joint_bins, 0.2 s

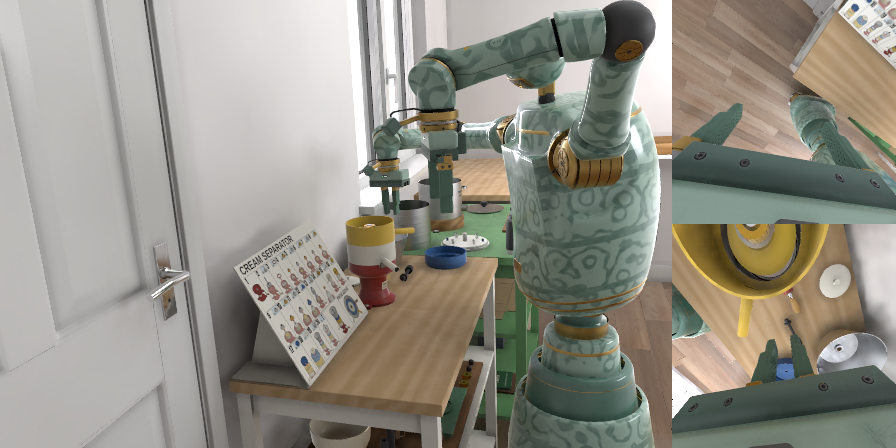R joints 78 74 -66 114 -131 118 123, 424 -375 235, -2 2 -100, 83 -55 -3, 20. L joints 8 138 5 111 164 -91 45, 391 380 424, 0 0 -100, 0 -100 0, 110. Torso joints 287. Base. Camera 554 1473 662, 2 -97 -24, -100 0 -8

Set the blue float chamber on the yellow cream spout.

106 157 129 149 140 96 138 45 128 128 128 128 128 128 128 255 128 128 128 128
